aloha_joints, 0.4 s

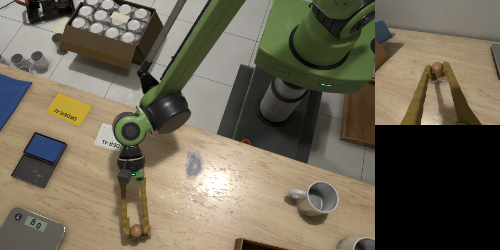R joints 38 41 144 56 65 97, 798 -348 75, 79 33 -52, 45 -88 13, 29. Torso joints 188. Camera 799 -209 871, -36 -13 -92, -33 94 0
[0.664, 0.723, 2.518, 0.976, 1.128, 1.691, 0.30, 0.188]

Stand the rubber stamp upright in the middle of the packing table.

[0.664, 0.738, 2.532, 0.977, 1.128, 1.691, 0.00, 0.188]
